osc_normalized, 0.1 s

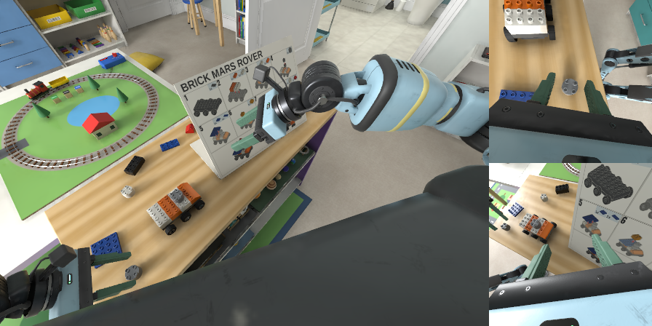R 504 -111 189, 30 67 -68, 91 -41 -1, 73. L 311 217 44, 12 -63 -76, -99 -17 -1, 53. Base. Camera 180 -22 545, 54 -17 -82, -30 -95 0

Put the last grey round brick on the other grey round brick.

[0.000, 0.000, 0.000, 0.000, 0.000, 0.000, -0.33, -0.007, -0.004, -0.039, 0.000, 0.000, -0.007, 0.17, 0.000, 0.000, 0.000]
